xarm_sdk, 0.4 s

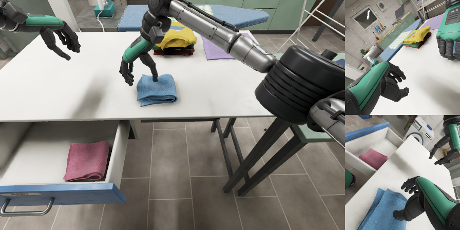R 571 96 951, -1 -13 -99, 0 99 -13, 65, tips 15 7 125, 21 87 126, 4 87 126, -13 88 122, -28 90 109. L 630 321 1014, 14 -12 -98, -89 42 -18, 23, tips 15 -28 124, 21 -66 125, 4 -66 125, -13 -66 122, -28 -68 109. Base. Head 0 42. Camera 141 0 1283, 65 0 -76, 0 -100 0
right.set_servo_cartesian([571.4, 96.4, 951.2, -172.8, -0.3, -179.8])
right.set_gripper_position(574)
right.move_thumb(14.6, 7.0, 124.7)
right.move_index(21.2, 86.9, 125.7)
right.move_middle(3.6, 86.7, 125.7)
right.move_ring(-12.5, 87.5, 121.9)
right.move_little(-27.9, 89.5, 109.1)
left.set_servo_cartesian([630.2, 321.0, 1013.6, -169.7, -2.9, -115.6])
left.set_gripper_position(202)
left.move_thumb(14.9, -28.0, 124.4)
left.move_index(21.0, -65.7, 125.3)
left.move_middle(4.0, -66.0, 125.0)
left.move_ring(-12.9, -66.4, 121.6)
left.move_little(-27.5, -68.5, 109.2)
base.move(0.0, 0.0, 0.0)
head.move(-0.1, 42.0)

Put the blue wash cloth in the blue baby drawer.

right.set_servo_cartesian([571.3, 97.0, 944.3, -172.8, -0.4, -179.9])
right.set_gripper_position(576)
right.move_thumb(14.7, 7.5, 124.7)
right.move_index(21.1, 87.1, 125.7)
right.move_middle(3.7, 86.9, 125.7)
right.move_ring(-12.5, 87.8, 121.9)
right.move_little(-27.9, 89.6, 109.3)
left.set_servo_cartesian([630.3, 320.9, 1013.5, -169.7, -2.9, -115.6])
left.set_gripper_position(203)
left.move_thumb(14.8, -27.7, 124.4)
left.move_middle(3.9, -66.2, 125.0)
left.move_ring(-12.9, -66.3, 121.6)
left.move_little(-27.6, -68.3, 109.2)
